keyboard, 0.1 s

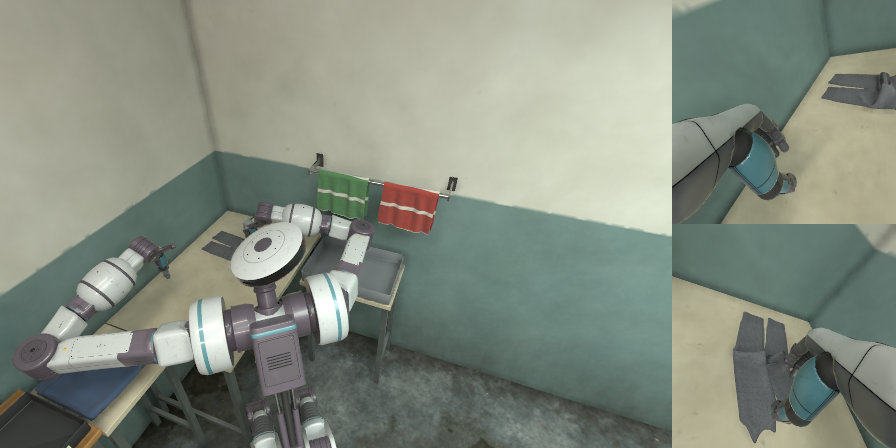R -406 1184 1455, 0 100 0, -64 0 77, 50, tips 21 23 153, 30 93 154, 6 93 155. L -740 1140 1190, 11 99 3, 52 -3 -85, 39, tips 22 -28 153, 30 -88 155, 6 -88 154. Base. Camera 2093, 0 59 80, 100 -1 0

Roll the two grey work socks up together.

R> x1 L> d1 r1 w1
